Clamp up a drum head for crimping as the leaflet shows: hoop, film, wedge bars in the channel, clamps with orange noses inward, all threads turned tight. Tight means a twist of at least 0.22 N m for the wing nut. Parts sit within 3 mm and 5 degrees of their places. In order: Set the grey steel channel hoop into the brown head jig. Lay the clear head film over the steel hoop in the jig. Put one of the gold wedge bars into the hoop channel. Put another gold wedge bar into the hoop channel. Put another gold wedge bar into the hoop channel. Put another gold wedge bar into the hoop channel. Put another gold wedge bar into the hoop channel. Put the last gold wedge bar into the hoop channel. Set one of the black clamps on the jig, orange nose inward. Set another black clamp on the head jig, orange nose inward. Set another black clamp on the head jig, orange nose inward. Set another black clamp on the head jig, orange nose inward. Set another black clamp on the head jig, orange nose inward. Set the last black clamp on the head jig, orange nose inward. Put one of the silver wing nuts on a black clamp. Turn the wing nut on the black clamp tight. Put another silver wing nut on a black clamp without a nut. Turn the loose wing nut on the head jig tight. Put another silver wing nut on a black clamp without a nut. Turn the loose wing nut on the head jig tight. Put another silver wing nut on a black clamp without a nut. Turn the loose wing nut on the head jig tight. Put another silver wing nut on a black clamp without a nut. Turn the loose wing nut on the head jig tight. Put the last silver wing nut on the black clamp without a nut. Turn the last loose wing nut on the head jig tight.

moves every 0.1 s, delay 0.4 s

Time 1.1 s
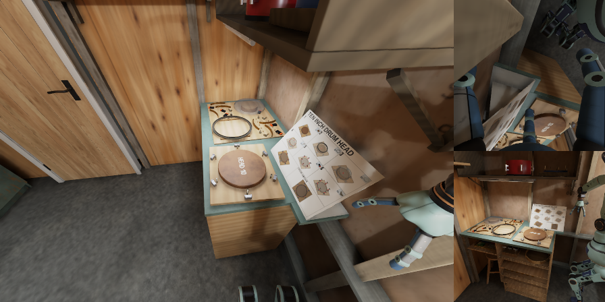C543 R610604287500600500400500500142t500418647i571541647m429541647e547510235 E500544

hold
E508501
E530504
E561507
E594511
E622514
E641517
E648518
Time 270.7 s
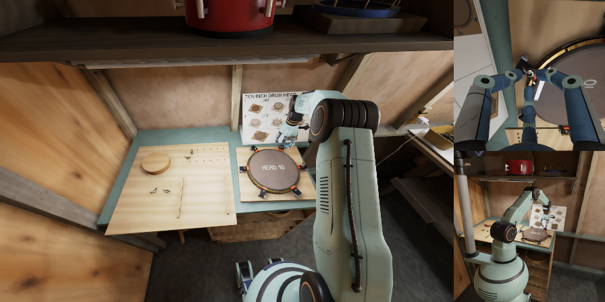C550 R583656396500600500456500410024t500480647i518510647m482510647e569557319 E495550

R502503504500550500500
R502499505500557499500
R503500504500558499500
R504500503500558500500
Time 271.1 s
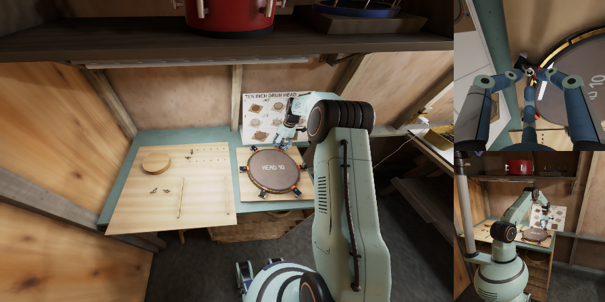C550 R580660397500600500442500419024t500480647i518510647m482510647e568559320 E495550

R505500502500559500500
R505500501500558499500i498501499
R504500500500558499500
R504500499500559500500
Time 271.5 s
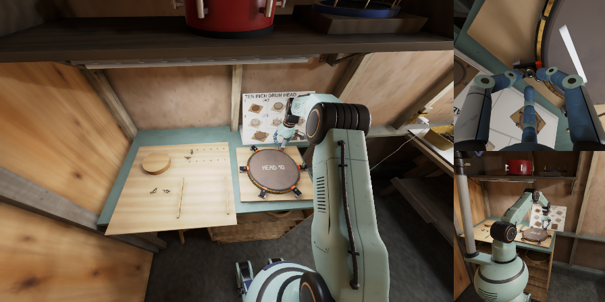C550 R581660398500600500402500479025t500479647i519510647m482510647e569560321 E495550

R504500498500559500500i497501499
R504500497500559500500t500500499
R503500496500558500500i496501499
R502500496500559500500
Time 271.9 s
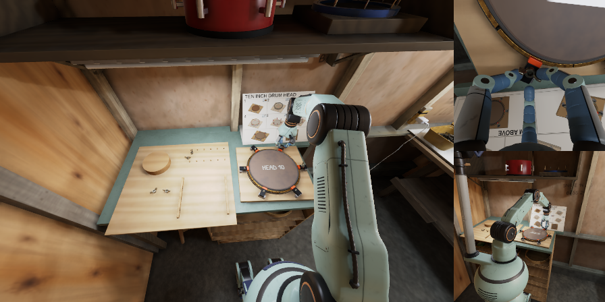C550 R583660399500600500422500563025t500480647i519510647m482510647e570561321 E495550

R501500496500559500500i494502499
R499499495500560500500t500499501i492503499
R497499496499555500500i490502498
R497500499499535500500t500501500i489502497m504498498
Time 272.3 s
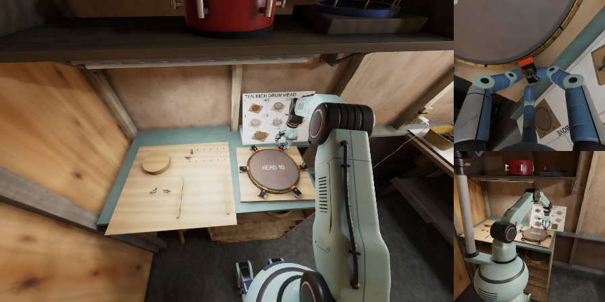C550 R585660398500600500500500600026t500480646i521509647m482510647e571560321 E495550

R497500502500513499500t500503498i484500495m508495496
R497500504t500503498i483500495
Rt500502499i484501496m504498498
R497500505500499500500i483500495m502499499
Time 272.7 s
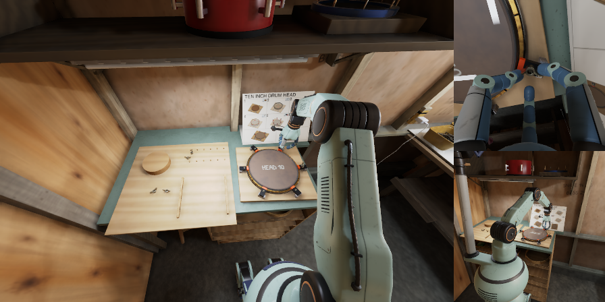C550 R586660395499600500579501561029t500481646i528507648m482510647e571558320 E495550

R497500506500487501500
R498499507500472501500i483500496
R498498507500462500500
R498495506500459500500i489497497m500500501
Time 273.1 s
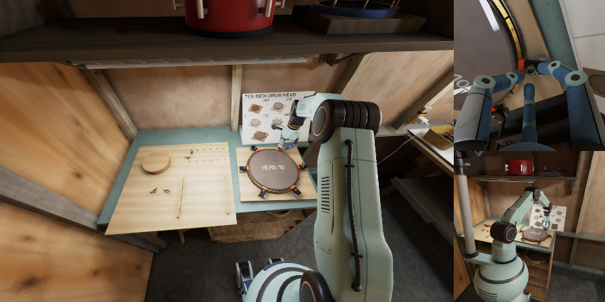C550 R586660395500600500581500558023t500483645i528506647m489506643e570557320 E495550

R499486504500474500500t500501499i494499498m498501501
R500478501500491500500t500497501i500502501m494504503
R500476500t500495502i504504502m492505503
R500478500m493504503
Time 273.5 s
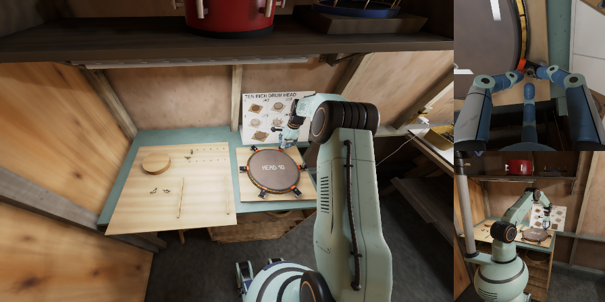C550 R585660396500600500548500588016t500482645i518508646m490506643e571559320 E495550

R501486500
Rt500499500i502501500
hold
hold
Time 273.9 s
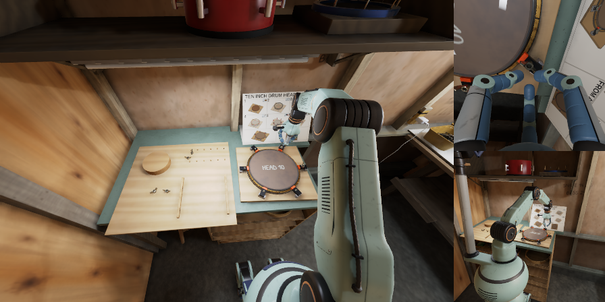C550 R585652397500600500534500594020t500481646i516509646m486508645e570555318 E495550

B500502500
B500506500
B500512500
B499519500
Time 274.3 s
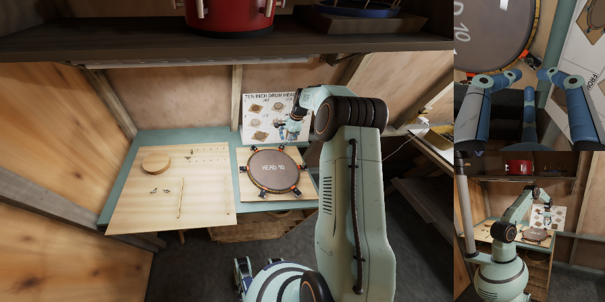C550 R585649397500600500534500594027t500478647i519511646m482511647e570554317 E495550

B499525500
B499529500
B500531500
B500533500
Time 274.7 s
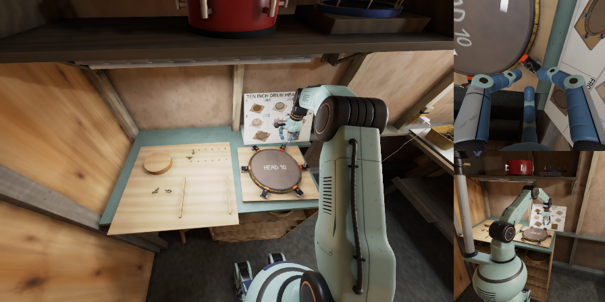C550 R585649397500600500534500594027t500478646i519511646m482511647e571554317 E495550

B499534500
R499500500 B499533500
B499531500
B499528500
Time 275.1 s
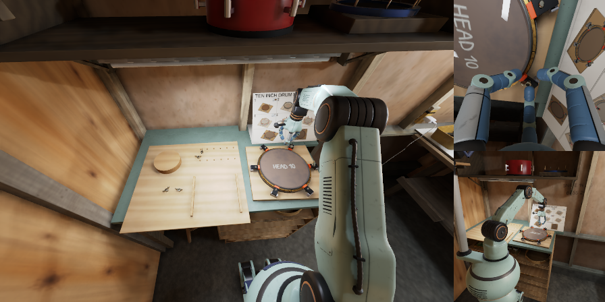C550 R585649397500600500534500594027t500478646i519511646m482511647e572554318 E495550

B499524500
B500518500
B500512500
B500506500
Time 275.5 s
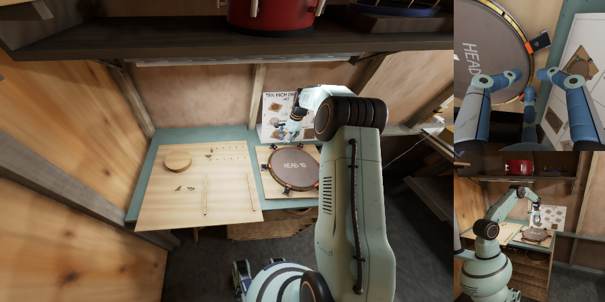C550 R585649397500600500534500594027t500478646i519511646m482511647e572554318 E495550

hold
hold
hold
hold
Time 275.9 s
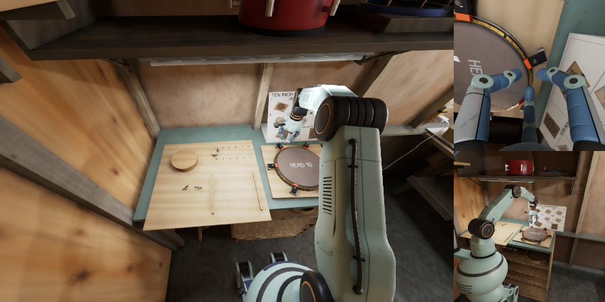C550 R585649397500600500534500594027t500478646i519511646m482511647e571554317 E495550

hold
R489500499500499500500
R476500498500498500500
R461499497500497500500
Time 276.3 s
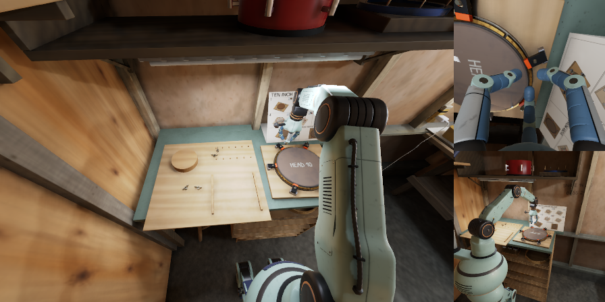C550 R585649397500600500534500594027t500478646i519511646m482511647e570554317 E495550

R448500496500496500500
R442500495500495500500
R441500495500495500500
R441500495500495500500
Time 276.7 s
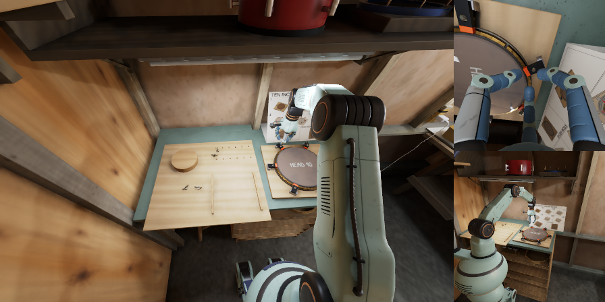C550 R575649396500600500531500595027t500478646i519511646m482511647e565552317 E495550

R440500495500494500500
R439500495500494501500
R440500495500495501500
R440501496500495500500
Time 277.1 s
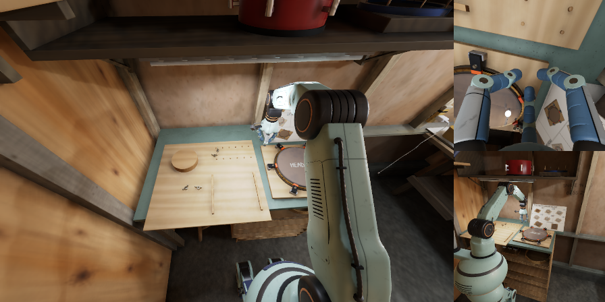C550 R553649394500600500525500597027t500478646i519511646m482511647e556549316 E495550

R440503496500495500500
R440509495500495501500
R442515495500495501500
R447521496500496500500
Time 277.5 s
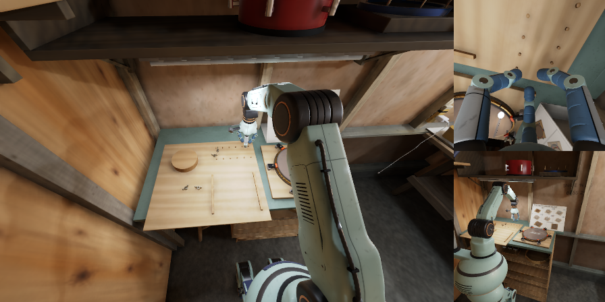C550 R526649392500600500517500599027t500478646i519511646m482511647e544549315 E495550

R452523497500497500500
R464520497500498501500
R477514498500498501500
R489507499
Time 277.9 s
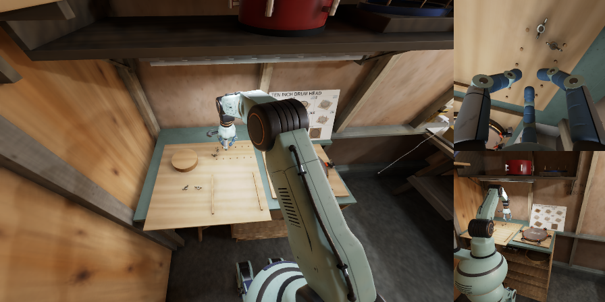C550 R500653390500600500509500600027t500478646i519511646m482511647e531555315 E495550

hold
R500501500
hold
hold
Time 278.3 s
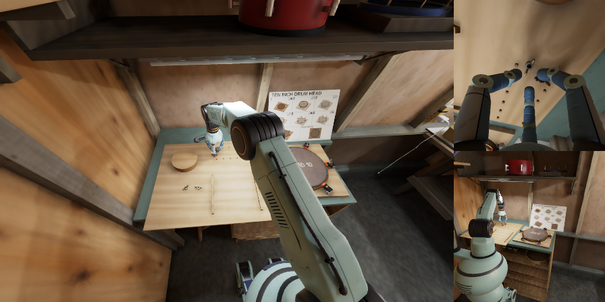C550 R486661388500600500506500600027t500478646i519511646m482511647e522565317 E495550

hold
R499511499500499500500
R498522499
R498524499500499500500
R499518500
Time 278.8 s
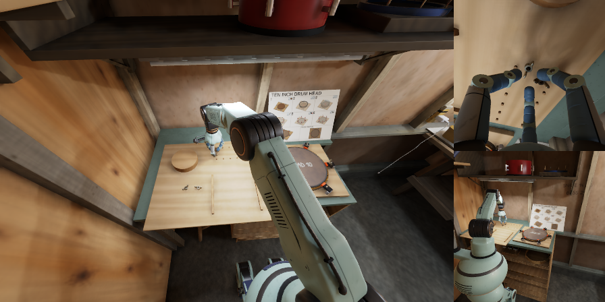C550 R486661388500600500506500600027t500478646i519511646m482511647e522565317 E495550

R500510500
hold
Rt500510500i491495500m504498500
hold
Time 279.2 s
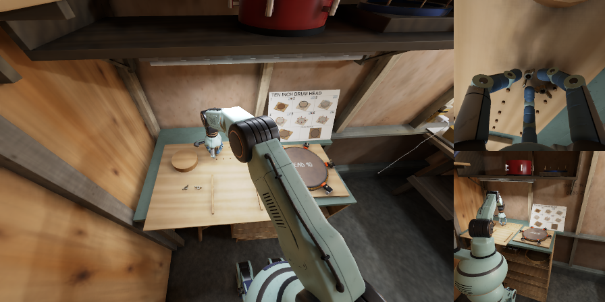C550 R485669388500600500505500600027t500478646i519511646m482511647e521569318 E495550

Rt500505500i494497500
Ri499500500m505498500
R500503500i501500500m505497500
hold
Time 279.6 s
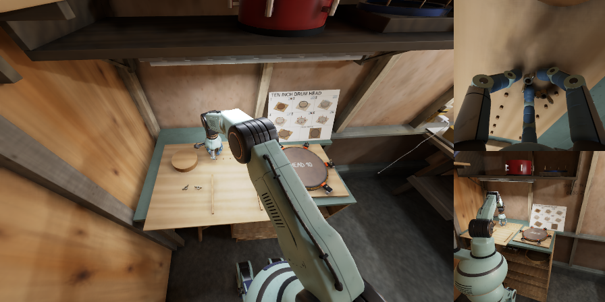C550 R485671388500600500505500600025t500480647i518510646m482510647e520570318 E495550

Rt500503499i497498499m502499499
Rt500507497i493495496m504497497
Ri492495496m505497497
Ri494496497m505496497
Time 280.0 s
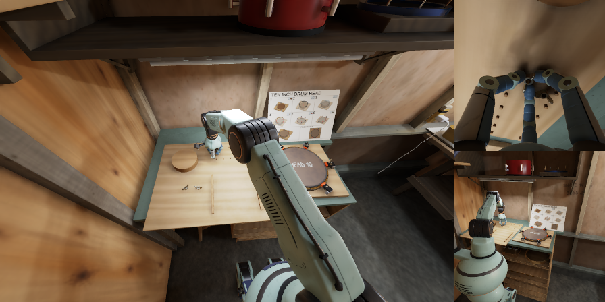C550 R485671388500600500505500600015t500484647i513508647m486508647e520570318 E495550

Rm505495497
Ri496497498
hold
R500496500500499500500
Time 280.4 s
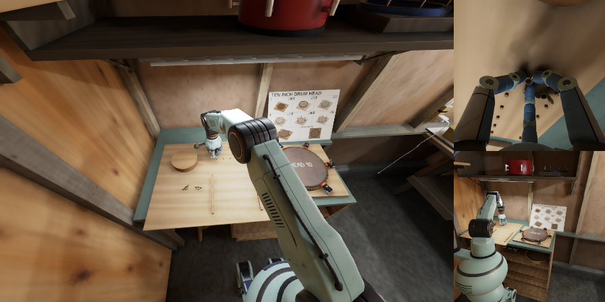C550 R485671388500600500505500600012t500485646i511506645m487508646e520570319 E495550

R501485500
R511472496500494500500i497497499m503495498
R526463490500485500500t500505498i498498499m502496498
R538462485500478500500
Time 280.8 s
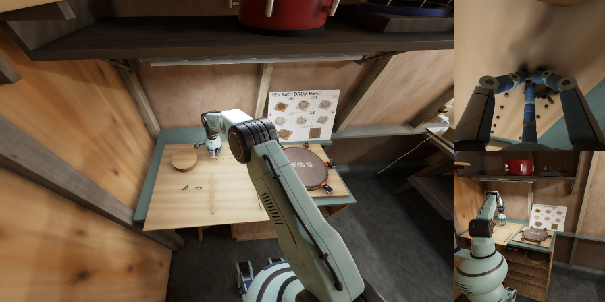C550 R485671388500600500505500600012t500486646i511507646m488508646e520570319 E495550

R546466481500474500500i497497498m503495498
R551474479499471500500t500506498m504495498
R555484478499470500500i496496497m505494497
R557492478499470500500t500507497i497496498
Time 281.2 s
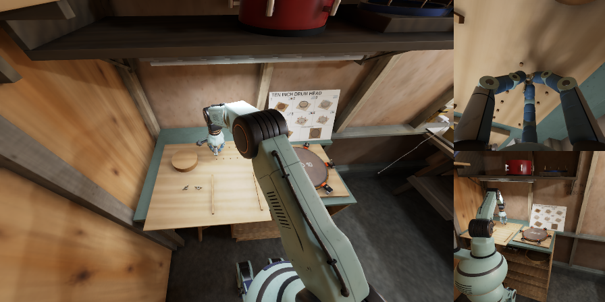C550 R491660386500600500493500600012t500485646i511507646m487508646e525560315 E495550

R558496477499470500500
R557499477500470499500t500506497
R558500477500470499500
R558500477499471500500
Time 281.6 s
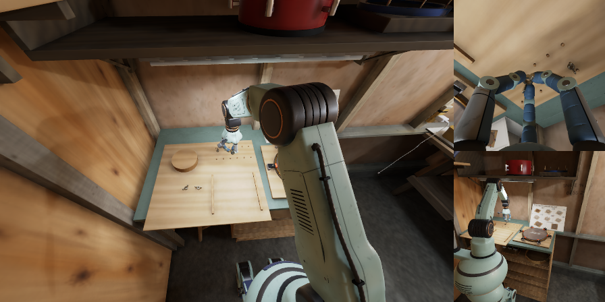C550 R512649378500600501452499588012t500485647i510506646m487507646e537541307 E495550

R557500477499473500500
R557500478500474499500
R557500478500474499500
R557500477500474499500
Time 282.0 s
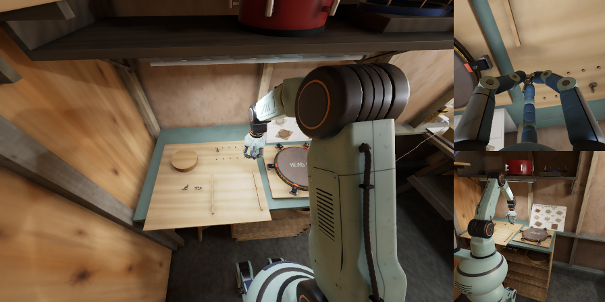C550 R541648366499600501415499553012t500485647i511506646m487507646e551530298 E495550

R557500478500475499500
R558500478499475500500
R557501478499475500500
R557504477500475499500
